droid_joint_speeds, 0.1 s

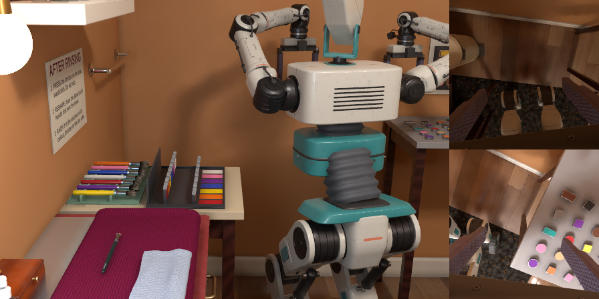R joints 0 113 23 107 -61 103 -155, 339 -414 214, 0 0 -100, 0 -100 0, 128. L joints 125 5 -98 70 -55 98 -114, 441 -17 237, 0 0 -100, 0 -100 0, 128. Torso joints 204. Base. Camera -1496 829 580, 92 -27 -28, -27 -96 1

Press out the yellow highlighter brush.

[0.02, -0.01, 0.00, 0.01, 0.00, 0.01, 0.01, 0.00, 0.01, 0.00, 0.00, 0.01, 0.00, 0.00, 0.01, 0.00, 0.000, 0.013, 0.002, 0.00]
